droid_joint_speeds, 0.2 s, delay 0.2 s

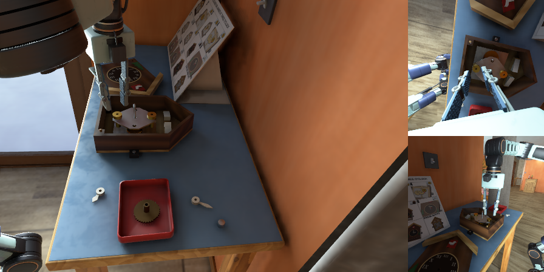R joints 20 72 84 103 -74 80 153, 453 248 106, 0 0 -100, 95 30 0, 33. Torso joints 358. Camera 426 -377 540, 32 68 -66, 94 -32 13

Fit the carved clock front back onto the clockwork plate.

[-0.51, 0.06, 0.04, -0.56, 0.01, 0.25, -0.82, 0.74, -0.001]
